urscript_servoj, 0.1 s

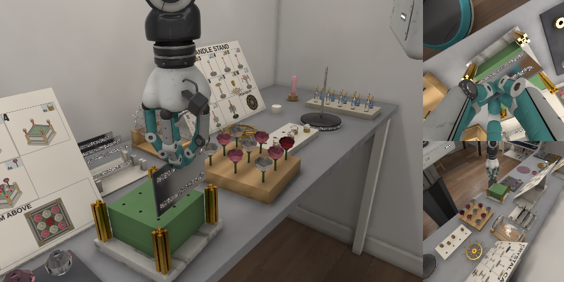R joints -29 38 118 -1 23 39, 452 219 194, 1 0 -100, 99 -17 1, 7, tips 0 -8 146, 12 -4 148, 8 12 147, -7 12 147, -11 -3 148. Torso joints 880. Base. Camera 214 624 431, 38 -83 -41, -91 -40 -3
servoj([-0.5083, 0.6613, 2.0666, -0.0096, 0.4068, 0.6863])
rq_move(243)
set_thumb([0.000, -0.008, 0.146])
set_index([0.012, -0.004, 0.148])
set_middle([0.008, 0.012, 0.147])
set_ring([-0.007, 0.012, 0.147])
set_little([-0.011, -0.003, 0.148])
set_torso([0.880])
set_base([0.000, 0.000, 0.0000])

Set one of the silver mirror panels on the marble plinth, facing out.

servoj([-0.5344, 0.6587, 2.0815, -0.0035, 0.4036, 0.7008])
rq_move(255)
set_thumb([0.000, -0.004, 0.144])
set_index([0.006, 0.000, 0.144])
set_middle([0.004, 0.006, 0.144])
set_ring([-0.004, 0.006, 0.144])
set_little([-0.006, 0.001, 0.144])
set_base([0.000, 0.000, 0.0001])
